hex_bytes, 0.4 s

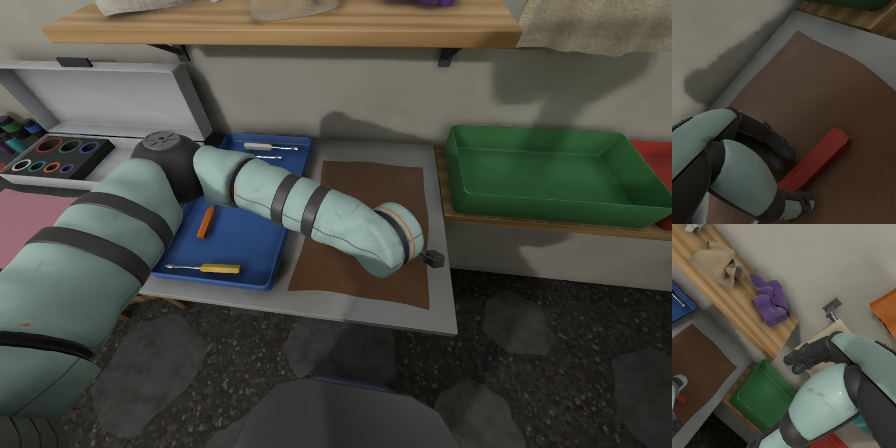R 124 -89 101, 0 100 0, 14 0 99, 81, tips 13 -10 103, 18 89 104, 3 90 105. L 65 434 244, 0 100 0, -5 0 -100, 32, tips 13 -16 105, 18 -61 105, 3 -61 105. Base. Head 9 41. Camera 455, -3 83 55, 100 4 0

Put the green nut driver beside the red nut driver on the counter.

8008008008008008000008008008008008008008008008007B27B262A7FD7FE7E49C3800800800800800800800800800800800800800800
